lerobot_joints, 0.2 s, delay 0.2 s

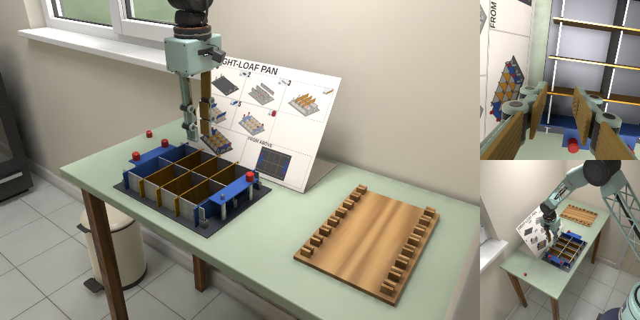R joints 8 39 104 -1 37 83, 782 -111 125, 0 -1 -100, -100 1 0, 38. Torso joints 150. Base. Camera 106 -791 542, 69 55 -47, 62 -78 -1
{"j1.pos": 8.1, "j2.pos": 39.0, "j3.pos": 104.4, "j4.pos": -1.3, "j5.pos": 36.7, "j6.pos": 83.3, "grip.pos": 22, "t1.pos": 149.7, "forward.pos": 0.0, "left.pos": 0.0, "turn_left.pos": 0.0}

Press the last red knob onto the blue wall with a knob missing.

{"j1.pos": 1.2, "j2.pos": 39.8, "j3.pos": 103.1, "j4.pos": 0.1, "j5.pos": 37.2, "j6.pos": 89.0, "grip.pos": 22, "t1.pos": 149.7, "forward.pos": 0.0, "left.pos": 0.0, "turn_left.pos": 0.0}
